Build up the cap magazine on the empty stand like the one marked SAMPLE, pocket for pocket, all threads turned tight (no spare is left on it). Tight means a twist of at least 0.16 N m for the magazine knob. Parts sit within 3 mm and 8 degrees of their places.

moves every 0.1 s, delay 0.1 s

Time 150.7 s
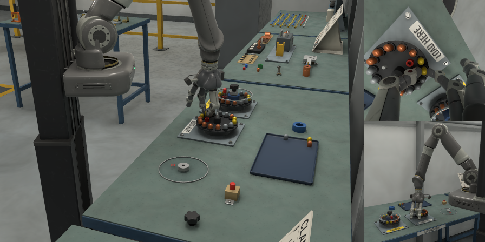C524 R526648612498600505456495590009t500482675i530595676m500514677r470594677e489489597

R500501500
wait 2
Rt500505498m500493497
R500501500500499500500t500499500m500499500
Rt500498500m500501500
Rt500497500m500502500
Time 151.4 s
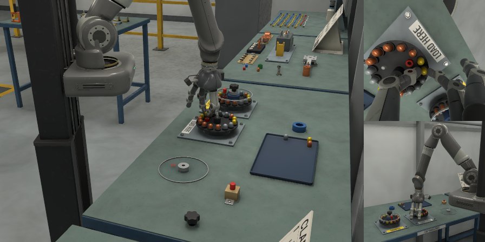C524 R526649613498600505456495589011t500481675i530595676m500515677r470594677e490489597

Rt500497500m500504500
R500499500t500495500i500508496m500507500r500509496
R500491500t500494500i500519490r500517491
R500481499500501500500t500497500i500520488r500517490
R499476499i500515489r500514491
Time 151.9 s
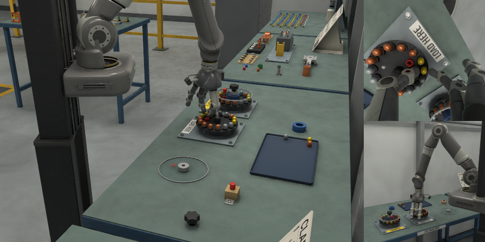C524 R526647613498600505455495589023t500475675i530604672m500521677r470603673e488488597

R499476500i500510492r500512491
R500482500i500509493r500510492
R501489500i500506495r500508493
Ri500503497
hold
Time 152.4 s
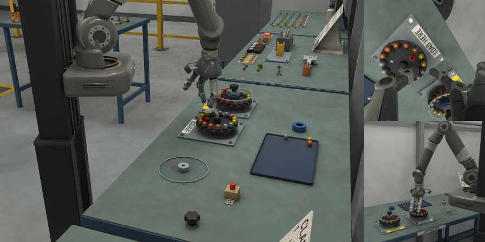C524 R526636612498600505456495590026t500474675i530623658m500523678r470622659e480482595

R500500500m500501501
hold
R500498500t500495500m500506500
R501490500t500487501m500513500
R504482500t500481501m500519500
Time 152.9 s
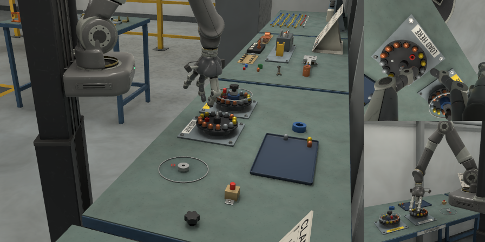C524 R526635613498600505456495590032t500472675i530624657m500527678r470625657e479482595

R516479498500501500500t500485500
R532482496
R545494495500502500500
R550505495500503500500t500498500
R551510495500503500500e533522506
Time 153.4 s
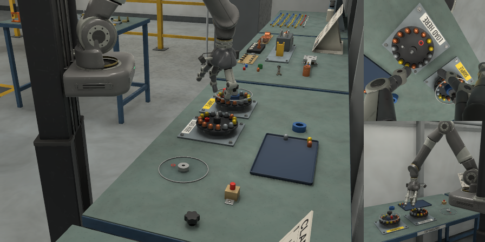C524 R542628611498600505458495591065t500455676i530624657m500543678r470625657e480481593

R550510495500502500500
R550510495500502500500
R551510494500503499500
R551510494500503499500
R550509494500502499500
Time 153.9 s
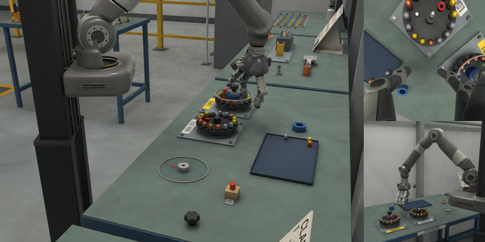C524 R570634608497600505463494593066t500455676i530624657m500544678r470625657e498496594

R551510495500502499500
R551510495500503499500e527536502
R550510495e526539502
R549510496500502498500
R547511495500503498500
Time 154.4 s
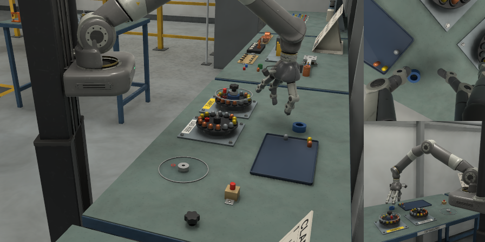C524 R598639604497600505467495594066t500455676i530624657m500544678r470625657e515516594

R542513495
R528518497500501499500
R515521499
R507517500
R503511500
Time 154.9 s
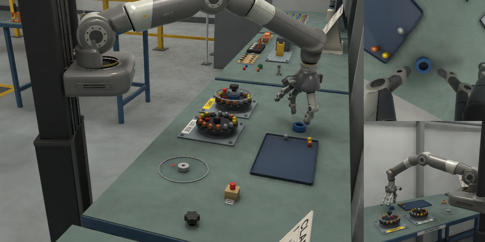C524 R614648602497600504470495595066t500455676i530624657m500544678r470625657e525540592

R500505500
hold
hold
hold
hold
R500505500
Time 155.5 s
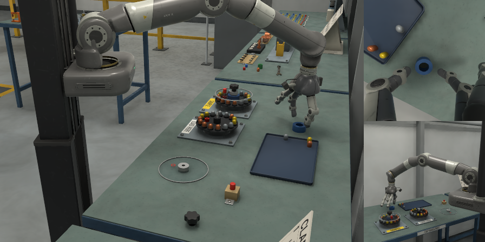C524 R615650602498600505469495595066t500455676i530624657m500544678r470625657e526542592

R500511501
R500515501
R500514500
R500510500
R500505500
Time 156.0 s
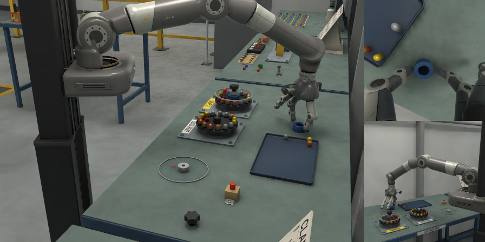C524 R615656603498600504469495595066t500455676i530624657m500544678r470625657e527546592

R499503500
hold
hold
hold
Rt500504500m500496500
Rt500512500m500488500
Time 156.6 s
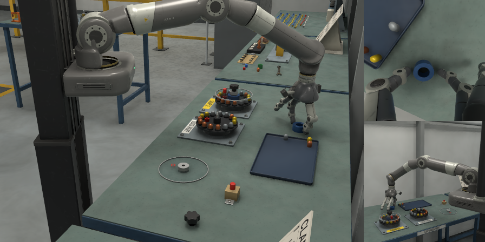C524 R615658603498600505469495595066t500455676i530624657m500543678r470625657e527546592

Rt500512500m500488500
Rt500503499m500496499
Rt500508498i500497503m500488497r500496504
Rt500515496i500494505m500477493r500493506
R500498500t500521494i500493506m500470489r500493506
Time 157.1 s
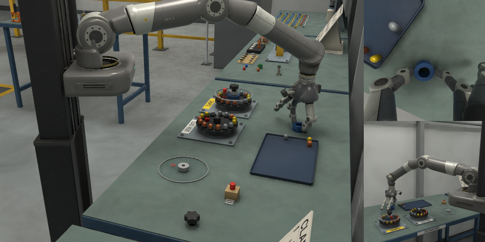C524 R615658603498600505469495595044t500464675i530623658m500532677r470623659e527546592

R500490500501501500500i500492506r500492506
R498480500t500522493i500492506m500470489r500492506
R491469499500502500500t500521494i500492505m500470490r500492506
R482463499500504500500i500492505r500492505
R470469498500507500500i500492505m500471490r500492505
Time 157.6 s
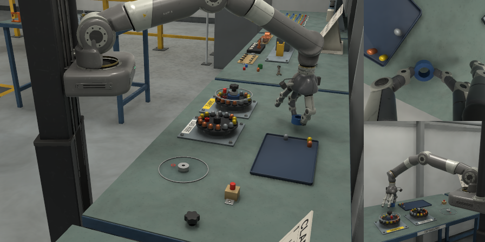C524 R612648603499600505472495596042t500466675i530611667m500531677r470611668e525538592

R460479497500509500500t500520494i500492505e477450507
R454486498500510501500i500492505m500472490r500494503e474454508
R452489498499510501500t500519495i500491504m500472491
R451490497499511501500i500492504r500495502
R450490496500511501500r500495502
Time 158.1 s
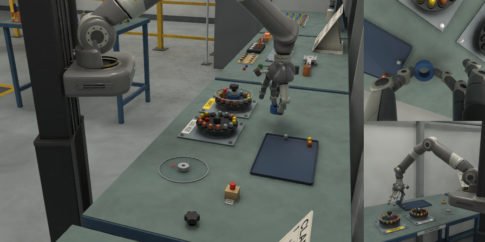C524 R588638601501600505490495599042t500466675i530598675m500531677r470601674e511511594

R450491497500511501500t500518495m500473491r500495502
R451491498500511501500
R451491498500511501500
R451491497500511501500
R450491496500511502500t500517495m500474491
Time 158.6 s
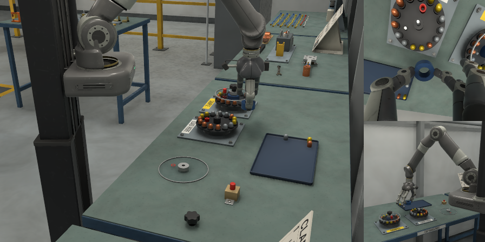C524 R561633600502600505512494599042t500466675i530595676m500532677r470595676e494492594

R451491497500511502500e469479502
R456499498500510501500
R462510499500508501500
R475518498499506501500
R488522499
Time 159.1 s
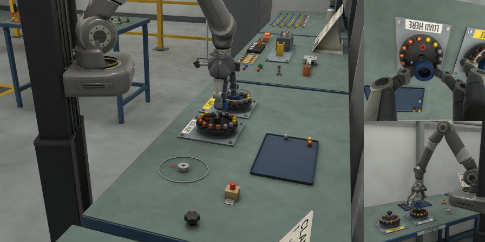C524 R537634599502600505531494595042t500466675i530595676m500532677r470595676e480482594

R496518500
R499511499
R500505500
hold
hold
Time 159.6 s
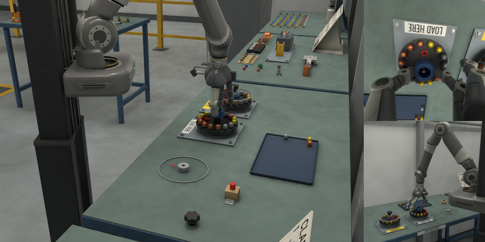C524 R535641599502600504532495595042t500466675i530594676m500532677r470595676e485485595

hold
hold
R500501499
R500503499
R500504499
R500505500501501500500
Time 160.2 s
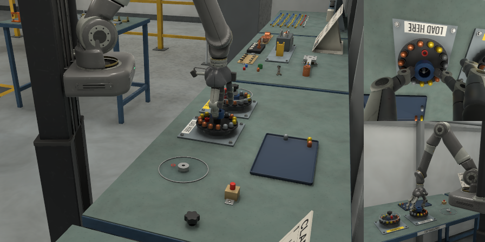C524 R535642599502600504532495595042t500466675i530594676m500532677r470595676e486486595

R500506500
R500507500500500500500
R500508500
R499508500
R500506500
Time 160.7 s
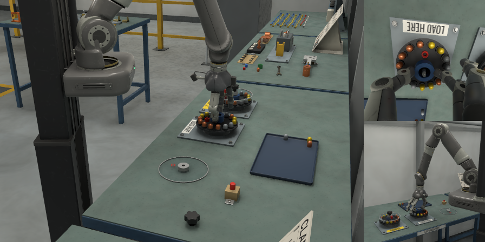C524 R535646599502600505532495595042t500466675i530594676m500532677r470595676e489488595

R500503500
R500502500
hold
hold
hold
R500500500t500513497m500480495
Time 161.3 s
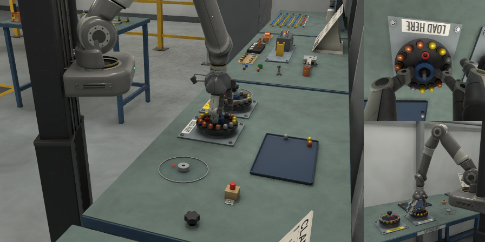C524 R535648599502600505532495594042t500466675i530594676m500532677r470595676e491489595

Rt500504499m500493499
Rt500499500m500501500
Rt500498500m500502500
Rt500497500m500503500
Rt500496500m500503500
Rt500493500i500515492m500506500r500514493
Rt500495500i500517491r500520489
Ri500517490r500519488
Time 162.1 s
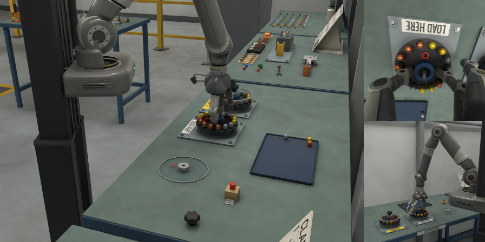C524 R535648599502600505532495595053t500461676i530598675m500537678r470598675e491489595

Ri500516489r500514489
R499499500i500513490r500511492
R499493500i500509493
R500487500r500504497
R500483500
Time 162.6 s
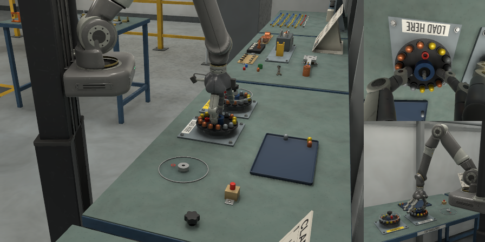C524 R535646599502600505532495595059t500458676i530622659m500540678r470623658e490488595

R500483499r500501499
R500488500i500501499
R500493500
hold
hold
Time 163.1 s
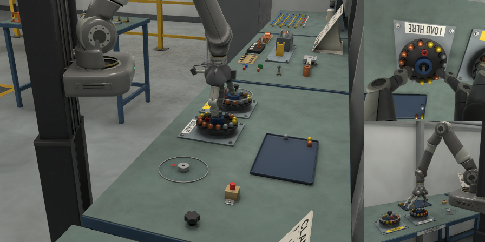C524 R535639599502600505532495595059t500458676i530624657m500540678r470624657e484484594

R500500500
hold
Rm500501500
Rt500492503m500508502
Rt500476505m500524504
Rt500460502m500536502
Rt500459498m500535499
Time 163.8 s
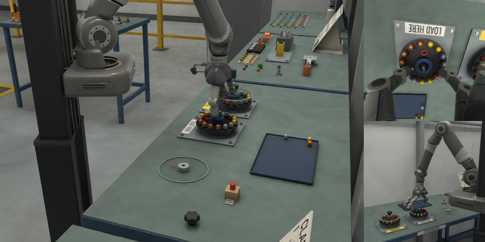C524 R535639599502600505532495595078t500449678i530625657m500550681r470625657e484484594

Rt500473497m500527496
Rt500488497
Rt500492497
Rt500495498
R500498500t500501499m500497500
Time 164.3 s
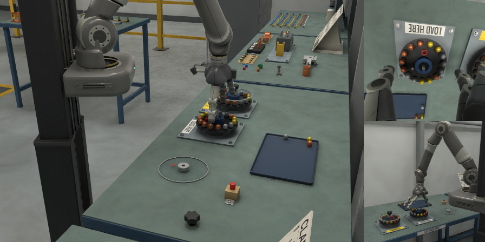C524 R535639599502600505532495595152t500411677i530625657m500590678r470625657e484484594

R500491499t500511500m500489500
R499482498t500511500m500489500
R497477496t500510499m500490499
R496477492t500508499m500490499e479488496
R493483484t500507499m500489499e483490494
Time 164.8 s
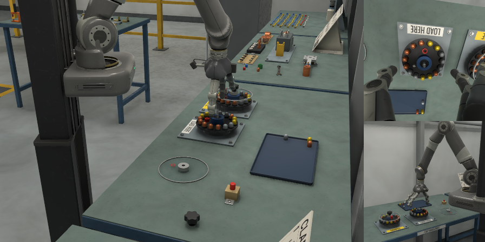C524 R534632598502600505532495595134t500420677i530625657m500577679r470625657e478481593

R490491478500501501500t500506500m500488500
R489500475t500507500m500487500
R490506475499502500500t500507500m500487501
R489508476t500508499m500488500
R489508476500501500500t500509499m500488499
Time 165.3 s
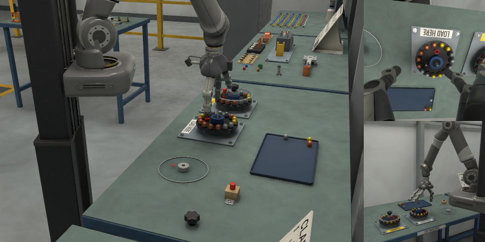C524 R529628586502600505534495594105t500430676i530625657m500558678r470625657e473477588

R489508475500501500500t500509500m500488494
R489508475t500509500m500488488
R489509476499501500500t500510500m500488484
R489509476t500510500m500496493
R488509476500502500500t500510499m500497494
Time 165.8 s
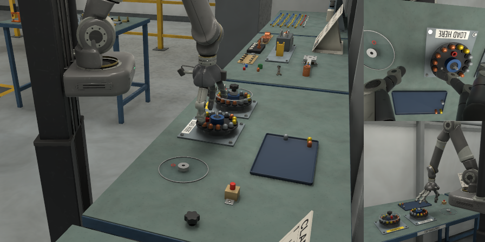C524 R523633573502600505536495593072t500442676i530625657m500537666r470625657e475478582

R489508475t500512491
R489508475499501501500t500512487
R490509475499501501500t500511484
R491509475t500509496i500498501m500494498r500498502
R492509475500501500500t500498502i500500499m500500499r500501500
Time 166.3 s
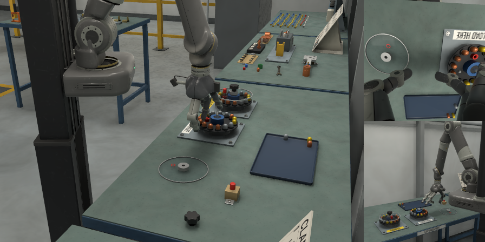C524 R516638559501600504538496593050t500461664i530625657m500534660r470625657e478479574

R492508475500502500500t500499498i500501499m500501500
R491508475t500501498i500501499m500499500r500499500
R489508475499501500500t500504500i500497503m500491498r500496504e505505485
R489509475t500500499i500500501m500501501r500501499e504505485
R489508476499501500500t500500497r500504496e502505482
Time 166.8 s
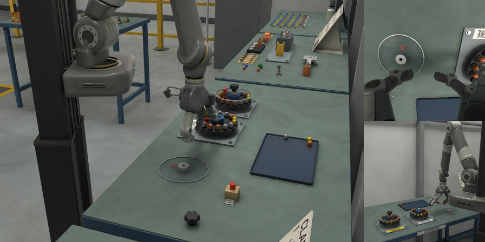C524 R511643545501600504540496592043t500464661i530624657m500530659r470621660e480482564

R487509477r500503497e501505480
R487511478500501500500e502507479
R488513480500502500500
R491518485
R494520491
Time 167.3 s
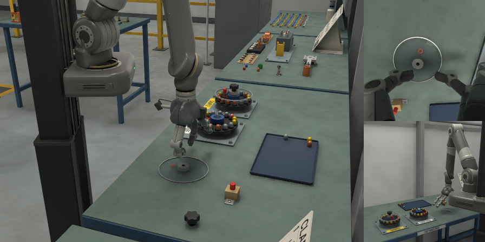C524 R504649532501600504542496591046t500464658i530624657m500533660r470624657e482486552

R497517496
R499511499
hold
hold
hold
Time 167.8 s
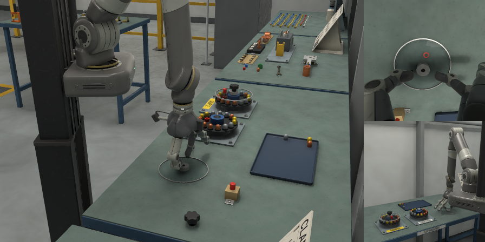C524 R502656530501600504542496591046t500464658i530624657m500533660r470624657e485491544

hold
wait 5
R500509499
R500516499
R500515499
R500510500
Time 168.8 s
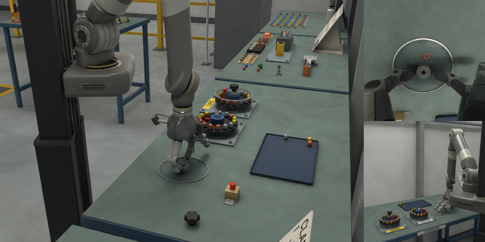C524 R502660529501600503542496591046t500464658i530624657m500533660r470624657e487494541

R500505501
hold
R500500500
hold
Rt500503500m500496500
Rt500511500m500488500
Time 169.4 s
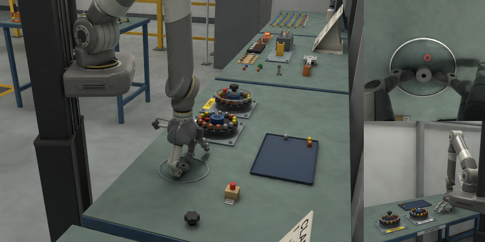C524 R502663529501600503542496591046t500464658i530624657m500533660r470624657e488496538

Rt500510500
Rt500505500m500495500
Rt500500499m500497498
Rt500504497i500496503m500488494r500495505
Rt500510495i500493506m500481490r500493506
Rt500512495i500492506m500480490r500493506
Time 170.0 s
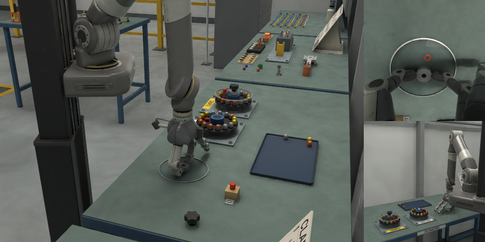C524 R502663530501600503542496591030t500471658i530623658m500524660r470624658e488496538

R500498500t500513495i500492506m500480490r500492506
R500489500i500492506r500492506
R501478502i500492505r500492506
R506467510500499500500i500492505m500481491r500492505
R512461520500498500500t500512495i500492505m500482492r500492505
